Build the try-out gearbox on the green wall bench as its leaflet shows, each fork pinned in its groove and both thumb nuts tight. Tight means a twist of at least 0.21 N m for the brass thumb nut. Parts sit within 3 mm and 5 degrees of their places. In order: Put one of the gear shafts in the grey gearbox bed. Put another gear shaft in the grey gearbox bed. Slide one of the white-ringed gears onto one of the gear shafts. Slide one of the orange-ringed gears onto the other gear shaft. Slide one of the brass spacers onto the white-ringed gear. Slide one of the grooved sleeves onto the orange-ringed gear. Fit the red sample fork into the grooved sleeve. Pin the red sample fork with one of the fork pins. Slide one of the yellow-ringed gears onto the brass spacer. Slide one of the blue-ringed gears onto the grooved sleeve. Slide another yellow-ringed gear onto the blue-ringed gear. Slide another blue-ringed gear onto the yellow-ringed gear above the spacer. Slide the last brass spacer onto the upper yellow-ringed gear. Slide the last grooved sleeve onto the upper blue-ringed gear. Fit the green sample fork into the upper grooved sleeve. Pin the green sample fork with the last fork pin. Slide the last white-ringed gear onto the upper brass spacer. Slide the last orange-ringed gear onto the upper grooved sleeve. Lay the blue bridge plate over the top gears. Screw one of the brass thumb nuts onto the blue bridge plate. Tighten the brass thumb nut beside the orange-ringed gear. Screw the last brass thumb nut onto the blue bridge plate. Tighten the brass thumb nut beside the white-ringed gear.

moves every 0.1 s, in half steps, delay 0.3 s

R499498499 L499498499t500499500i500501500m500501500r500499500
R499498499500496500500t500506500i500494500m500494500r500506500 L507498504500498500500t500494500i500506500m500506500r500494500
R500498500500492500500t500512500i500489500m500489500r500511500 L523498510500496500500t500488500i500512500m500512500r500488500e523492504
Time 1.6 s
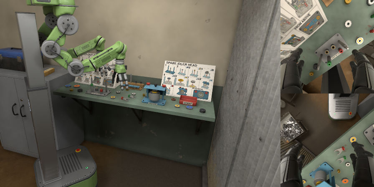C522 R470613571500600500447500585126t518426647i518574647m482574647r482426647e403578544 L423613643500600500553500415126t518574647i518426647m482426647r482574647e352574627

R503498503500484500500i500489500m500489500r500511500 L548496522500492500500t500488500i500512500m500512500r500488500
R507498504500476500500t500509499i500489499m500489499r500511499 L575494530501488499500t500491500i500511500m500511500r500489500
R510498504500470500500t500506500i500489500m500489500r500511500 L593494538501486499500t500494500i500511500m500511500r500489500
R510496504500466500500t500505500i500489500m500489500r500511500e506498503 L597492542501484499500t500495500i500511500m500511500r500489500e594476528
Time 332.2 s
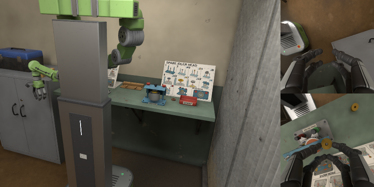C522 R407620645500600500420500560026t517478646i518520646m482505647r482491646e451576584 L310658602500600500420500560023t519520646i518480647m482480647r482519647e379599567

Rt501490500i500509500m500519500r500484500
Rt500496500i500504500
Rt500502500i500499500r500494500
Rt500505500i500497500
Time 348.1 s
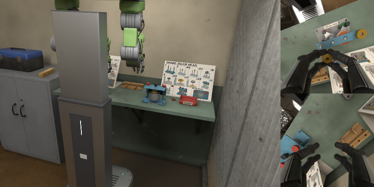C522 R501604636500600500454500589039t518472646i518528646m482527646r482473646e493566563 L438612636499600500420499560000t519508645i518492645m482493644r482507645e402572572

hold
L498500498
hold
hold
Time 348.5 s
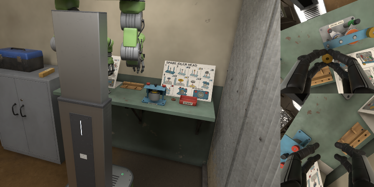C522 R501604636500600500454500589039t518472646i518528646m482527646r482473646e493566563 L440614636500600500420500560000t519508645i518492645m482493644r482507645e402573572

L500500498
hold
hold
L493498491
L488498483
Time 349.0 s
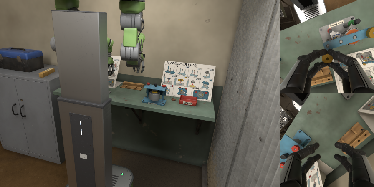C522 R501604636500600500454500589039t518472646i518528646m482527646r482473646e493566563 L440615635500600500420500560000t519508645i518492645m482493644r482507645e402574572

L486500480
L484502480
L488502485
L493506491
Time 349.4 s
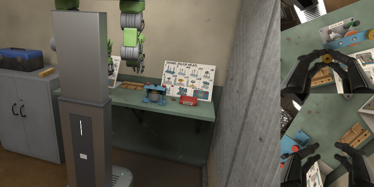C522 R501604636500600500454500589039t518472646i518528646m482527646r482473646e493566563 L438615634500600500420500560000t519508645i518492645m482493644r482507645e401574570

L495508494
L498510496
L500510498
L500508498
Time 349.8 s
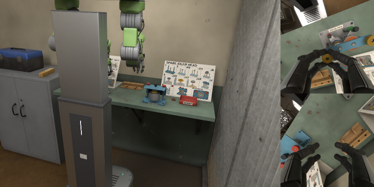C522 R501604636500600500454500589039t518472646i518528646m482527646r482473646e493566563 L436615631500600500420500560000t519508645i518492645m482493644r482507645e399574567

L500504498
hold
hold
hold
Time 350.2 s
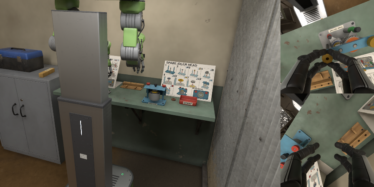C522 R501604636500600500454500589039t518472646i518528646m482527646r482473646e493566563 L436618631500600500420500560000t519508645i518492645m482493644r482507645e399576566

L500504498
L500506498
L498504498
L498502498500506500500
L498500498500540500500
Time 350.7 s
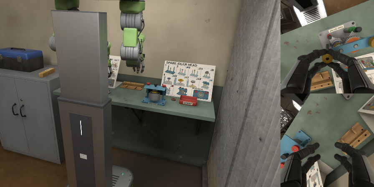C522 R501604636500600500454500589039t518472646i518528646m482527646r482473646e493566563 L436619631500600500420500560000t519507645i518492645m482493644r482507645e399576566

L498500498500578500500
L498500498500596500500
L498500498500600500500
L498500498500598500500
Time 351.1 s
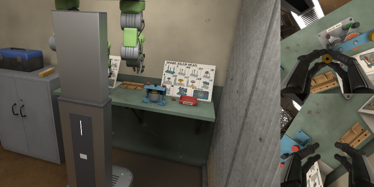C522 R501604636500600500454500589039t518472646i518528646m482527646r482473646e493566563 L436619631500600500434500575000t519507644i518492645m482493644r482507645e399576566

L498500498500598500500
L498500498500598500500
L498500498502598500500m500509496
L498500498502598500500t499498499i500507497m500505498r500493497
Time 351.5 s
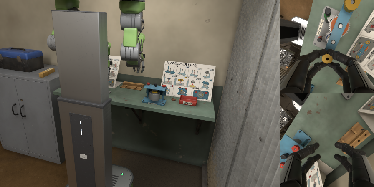C522 R501604636500600500454500589039t518472646i518528646m482527646r482473646e493566563 L436619631500600499512501599000t519507644i518492645m482493644r482507645e398572566

L498500498500592500500t499504501i500499500m500498501r500501500
L498500500500558500500t499507502i500494502m500493502r500506501
L498500500500520500500t499507502i500494502m500492502r500507501
Lt499506502i500494502m500492502r500506501
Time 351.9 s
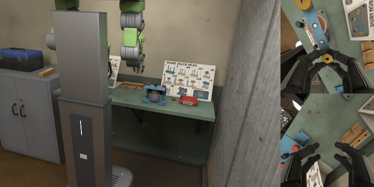C522 R501604636500600500454500589039t518472646i518528646m482527646r482473646e493566563 L436619631500600500569500572000t519507644i518492645m482493644r482508645e398570565

Lt500504501i500497501m500494502r500505501
Lt500501500i500499500m500498501r500501501
Lt500499500
L500496498493500495500m500502500r500499500
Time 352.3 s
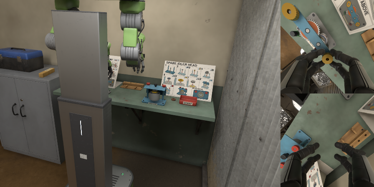C522 R501604636500600500454500589039t518472646i518528646m482527646r482473646e493566563 L436620631500600500581500559014t518515647i518485647m482485647r482515646e398569565

L498492500482500488500
L496490502476500483500
L494490505473500479500
L493490507473500479500t500494500i500505500m500506500r500494500
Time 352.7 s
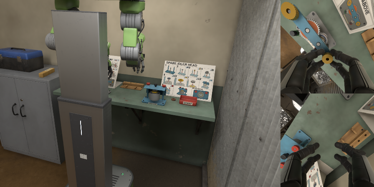C522 R501604636500600500454500589039t518472646i518528646m482527646r482473646e493566563 L435619631504600494581501559013t518515647i518485647m482485647r482515647e399568567

L491492509474500481500
L509494509480500484500t500494500i500505500m500507499
L545500507t500494500i500505500m500507499
L557502491i500505500m500504499r500500499
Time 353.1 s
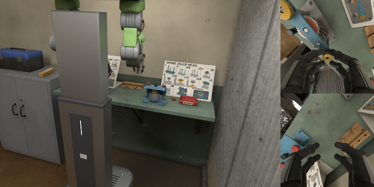C522 R501604636500600500454500589039t518472646i518528646m482527646r482473646e493566563 L435617632517596476581500559009t518512647i518487647m482488647r482513647e400565573

L552508460i500510498m500510496
L535508440i500514497r500501500
L509502441t500498499i500520494m500508497r500497499
L479498454t500488494i500526491m500513495r500489496
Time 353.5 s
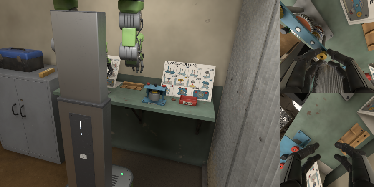C522 R499604636501600500454501589039t518472646i518528646m482527646r482473646e493566564 L439616634520594472581500559016t518505647i518473651m482485650r482509646e402564580

L454500469t500482491i500521491m500518492r500482492
L445504492t500485492i500519491m500518490r500482491
L448502522
L467500546498500500500m500518491
